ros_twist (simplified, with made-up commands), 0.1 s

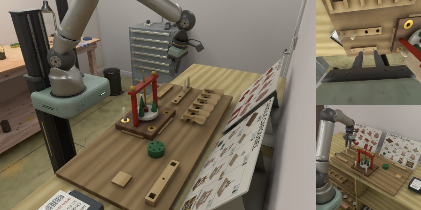R 495 204 1011, -21 3 -98, -1 -100 -3, 32. Base. Camera 903 -687 1381, -42 77 -48, 88 48 -1

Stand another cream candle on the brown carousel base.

twist: {linear: {x: 0.088, y: 0.142, z: -0.050}, angular: {x: -0.02, y: 0.36, z: 0.00}}
gripper: {position: 0.032}
cmd_vel: {linear: {x: 0.000, y: 0.000}, angular: {z: 0.00}}
